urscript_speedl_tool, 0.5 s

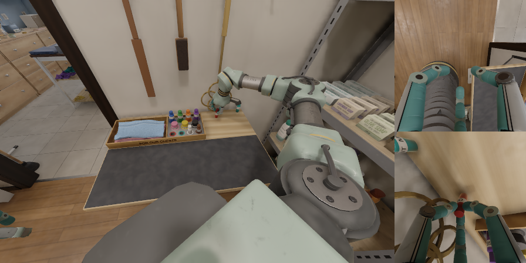R 125 479 639, -4 95 31, -80 15 -58, 14, tips 0 -15 146, 12 7 146, -14 9 146. L -457 400 41, -11 98 14, -58 -18 80, 48, tips 0 32 147, 27 -16 147, -28 -16 147. Base. Head -36 46. Camera 545, 0 72 69, 100 0 0

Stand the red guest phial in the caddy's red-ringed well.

speedl(in_tool([-0.018, -0.006, -0.062, 0.00, 0.00, 0.00]), a=5) # right
rq_move(254) # right
set_thumb([0.000, 0.000, 0.000]) # right
set_index([0.000, 0.000, 0.000]) # right
set_middle([-0.002, -0.002, 0.000]) # right
speedl(in_tool([0.000, 0.000, 0.000, 0.00, 0.00, 0.00]), a=5) # left
rq_move(169) # left
set_thumb([0.000, 0.000, 0.000]) # left
set_index([0.000, 0.000, 0.000]) # left
set_middle([0.000, 0.000, 0.000]) # left
set_base([0.000, 0.000, 0.000])
set_head([0.00, 0.00])
